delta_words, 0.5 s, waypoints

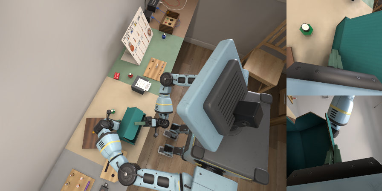R -22 909 167, -93 -34 -10, 35 -93 -13, 2. L -148 1021 204, 38 86 35, 90 -26 -34, 0. Base. Camera 1098, 3 93 37, 100 -3 0

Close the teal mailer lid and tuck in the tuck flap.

R left 3 down 7 away 2 tipaway 2 cw 1 tipleft 7 close 2 L right 0 tipaway 0 B500500500
